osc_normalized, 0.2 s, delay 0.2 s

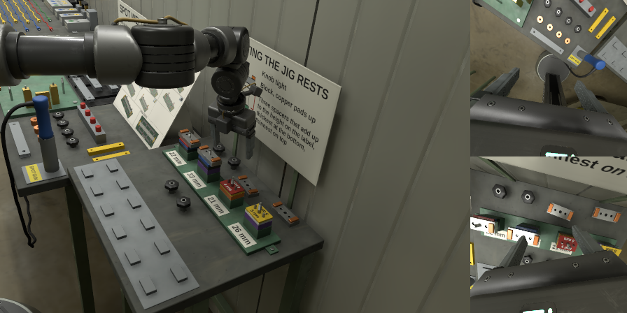R 621 -488 136, 20 2 -98, 10 -100 0, 90. L 352 159 350, 0 0 -100, 0 -100 0, 110. Base. Camera -126 -1008 683, 70 48 -53, 61 -79 10

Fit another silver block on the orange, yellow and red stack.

[0.068, -0.042, -0.227, -0.013, -0.021, -0.177, -0.64, 0.000, 0.000, 0.000, 0.000, 0.000, 0.000, -1.00, 0.000, 0.000, 0.000]
